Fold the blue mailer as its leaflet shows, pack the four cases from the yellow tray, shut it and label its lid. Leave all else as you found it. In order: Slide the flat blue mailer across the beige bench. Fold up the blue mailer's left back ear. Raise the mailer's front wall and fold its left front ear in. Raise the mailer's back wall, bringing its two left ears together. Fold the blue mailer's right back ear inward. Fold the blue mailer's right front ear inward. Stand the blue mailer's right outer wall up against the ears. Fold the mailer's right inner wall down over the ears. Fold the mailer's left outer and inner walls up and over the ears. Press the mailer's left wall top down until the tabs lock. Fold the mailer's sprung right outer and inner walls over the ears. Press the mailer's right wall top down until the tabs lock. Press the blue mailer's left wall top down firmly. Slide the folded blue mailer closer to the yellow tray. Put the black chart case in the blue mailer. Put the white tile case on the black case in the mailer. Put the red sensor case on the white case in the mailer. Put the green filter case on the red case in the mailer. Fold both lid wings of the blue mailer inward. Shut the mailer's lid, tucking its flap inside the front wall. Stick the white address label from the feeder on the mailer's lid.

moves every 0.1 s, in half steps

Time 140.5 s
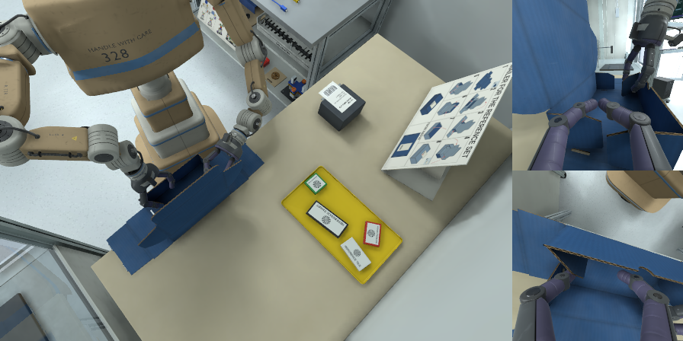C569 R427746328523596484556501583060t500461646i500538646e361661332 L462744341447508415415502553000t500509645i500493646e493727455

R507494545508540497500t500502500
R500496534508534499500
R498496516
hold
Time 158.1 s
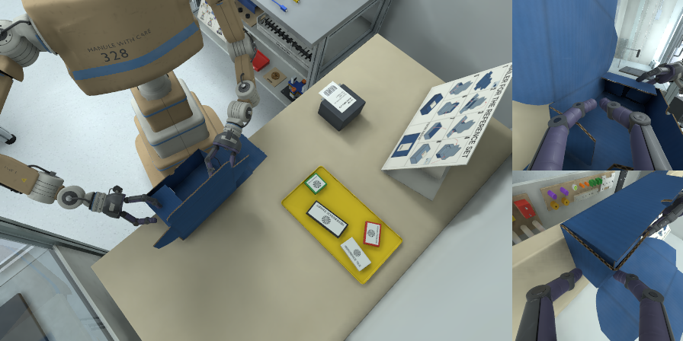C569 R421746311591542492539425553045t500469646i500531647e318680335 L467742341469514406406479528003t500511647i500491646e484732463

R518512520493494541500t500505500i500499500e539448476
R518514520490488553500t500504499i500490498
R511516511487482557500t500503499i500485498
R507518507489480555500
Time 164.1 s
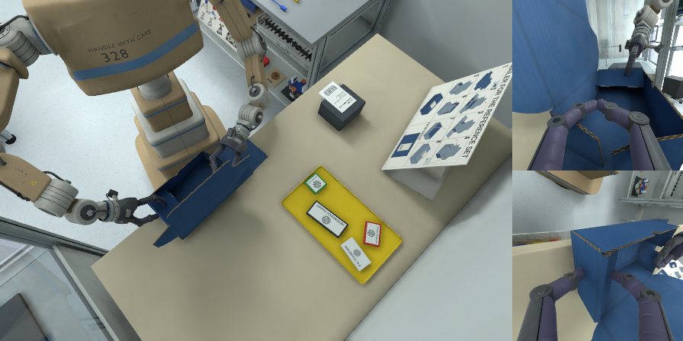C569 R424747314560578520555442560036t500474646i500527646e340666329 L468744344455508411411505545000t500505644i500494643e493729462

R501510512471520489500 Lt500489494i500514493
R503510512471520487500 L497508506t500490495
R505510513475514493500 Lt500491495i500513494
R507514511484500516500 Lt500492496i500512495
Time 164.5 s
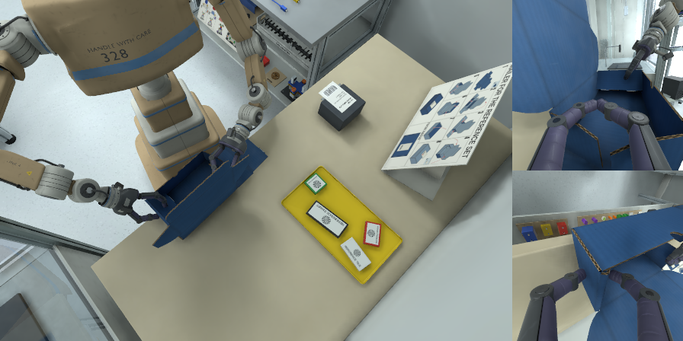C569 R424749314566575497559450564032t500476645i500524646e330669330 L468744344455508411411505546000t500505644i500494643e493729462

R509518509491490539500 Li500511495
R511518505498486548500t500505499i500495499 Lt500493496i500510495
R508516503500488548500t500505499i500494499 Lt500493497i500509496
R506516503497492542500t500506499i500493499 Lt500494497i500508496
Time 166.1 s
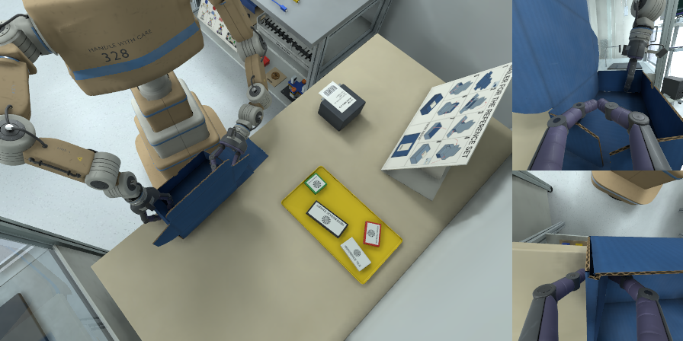C569 R424757315523597495568488573026t500479645i500521646e363661332 L468744344455508411411504546000t500506645i500493644e493729462

R492496499509502491500t500512496i500482494 Lt500498499
R492494497509500489500t500512496i500485495 Lt500497499i500503499
R494494497511500489500t500510497i500490497 Lt500495498i500506498
R496494498509500491500t500510497i500492498 Lt500494497i500508497
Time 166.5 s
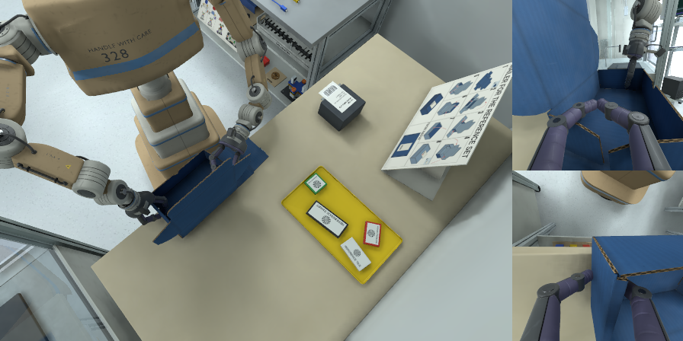C569 R423756314530595502567478571006t500487643i500509642e357662331 L468744344455508411411505546000t500506644i500493644e493729462

R496496500507500491500 Li500507497
R496496498507500493500t500508498i500492498e490502499 Lt500496498i500505498
Rt500508498i500490497 Lt500497499i500503499
R498498500500500500500i500489496 Lt500498499i500502499
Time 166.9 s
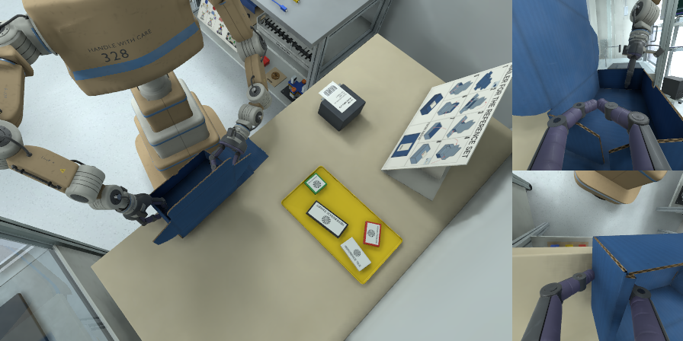C569 R423756313534594505566472570005t500489644i500511644e355663330 L468744344455508411411505546000t500506645i500493644e493729462

R498500502493500505500t500508497i500487495 Lt500498499
R500502502489500511500t500509497 L498496502t500499499i500501500
R502502504486500512500 L493456495500500498500
R502500504489500511500i500487495 L482420480499502494500i500501500
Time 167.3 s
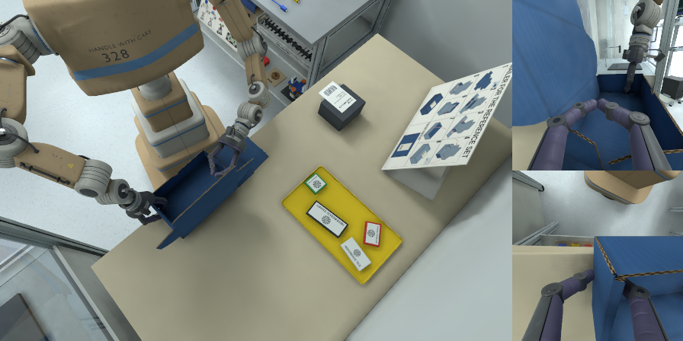C569 R423757313527596498567483572004t500489644i500510644e358662331 L467738343455509411411506546000t500507644i500492644e494729462

R498498504493500507500t500510496i500487495 L459436451496504481500t500504501i500498502
L439468422495504471500
R498498502 L430486409494504469500i500498502
L426492407494506467500t500501501
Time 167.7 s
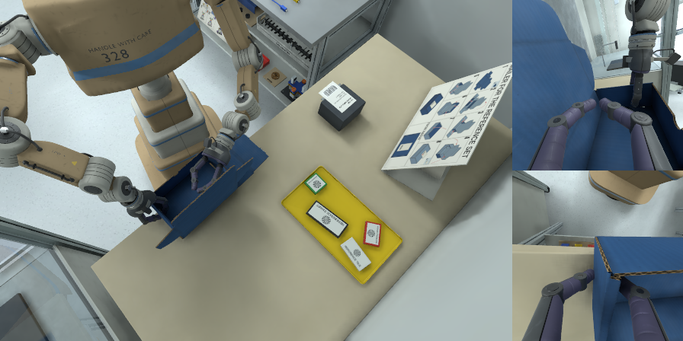C569 R423757313524597496568486572004t500489645i500510645e360661331 L454732326454515413416525548003t500510645i500490647e491725446

L428494409496506465500
L430498409496504465500
L437518420497502473500
L443534433498502480500
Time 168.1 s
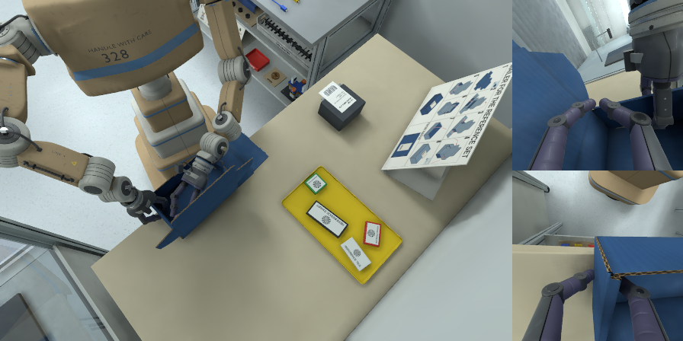C569 R423757313525597496568486572004t500489645i500510645e360661331 L440735306455523414425543551004t500510646i500490647e481716425

L468524464
L491506493
hold
hold
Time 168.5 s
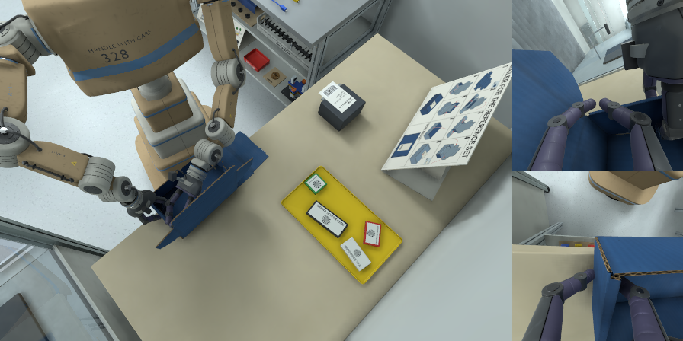C569 R423757313525597496568486572004t500489645i500510645e360661331 L437737303455524414427545551004t500510646i500490647e477712419

Rt500511495i500486494
hold
L502496504
hold
L501496506
hold
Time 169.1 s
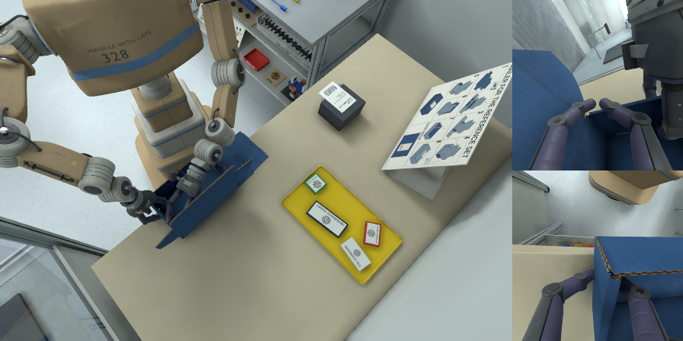C569 R423757313525597496568486572004t500489645i500510645e360661331 L437737303455524414427545551004t500510646i500490647e477713420

hold
hold
Rt500508497i500491497 L500506504
Rt500505498i500495499 L497516506500502500500
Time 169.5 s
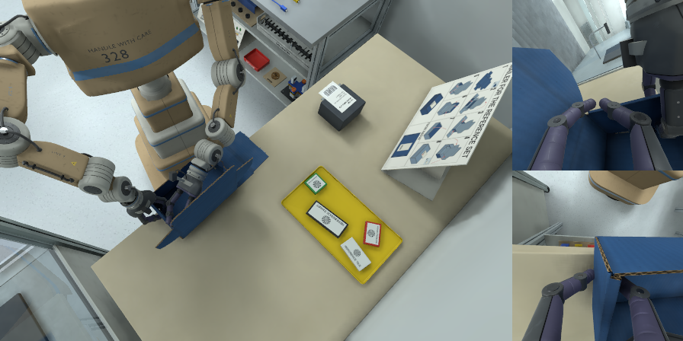C569 R423757313525597496568486572004t500489645i500510645e360661331 L437738303455524414427545551004t500510646i500490647e477713420

Rt500504499i500497500 L497516506
Rt500503499i500499500 L500512504
Rt500502499i500499500 L502514502
Rt500502499i500499500 L504518502t500503501
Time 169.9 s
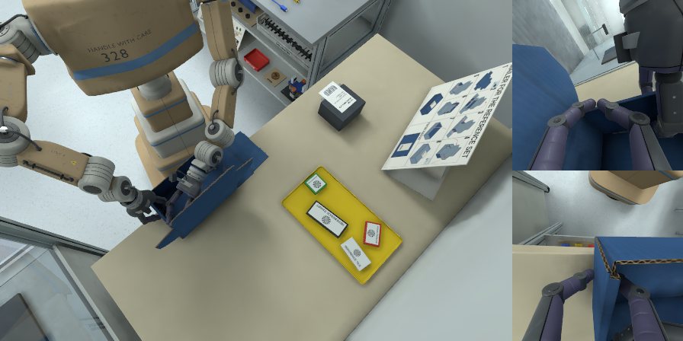C569 R422757313525597496568486572007t500488645i500511646e360661331 L436740304454523414427545551000t500507644i500490647e475712419

Lt500505502
Ri500499500 L508516503
Lt500507503
Lt500508504
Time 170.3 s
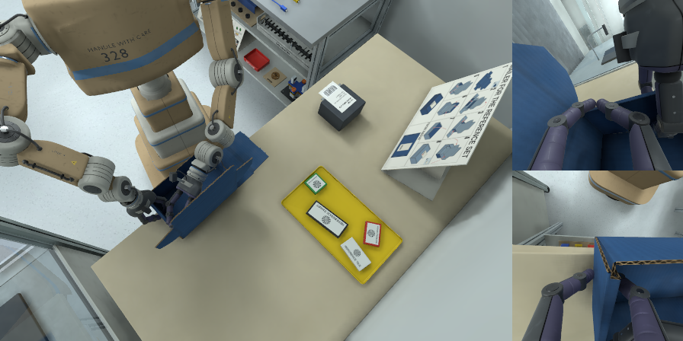C569 R422757313525597496568486572007t500488645i500512646e360661331 L436740304454523414427545551000t500506644i500490647e475712418

Lt500509504
Lt500510504
Lt500511504
Rt500505498i500495498 L506506503t500525503i500488500
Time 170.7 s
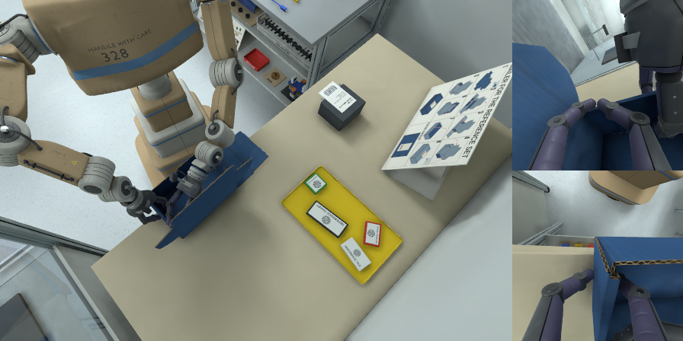C569 R422757313525597496568486572007t500488645i500512646e360661331 L437740304454523414427545551002t500508645i500490647e475712418

Rt500506497i500493497 L506490503t500541501i500476500
Rt500506497i500493497 L512472522499510488500t500543499i500474500e539498511
Rt500507498i500492497 L524458551493524471500t500540496
Rt500506498 L532464570489538456500
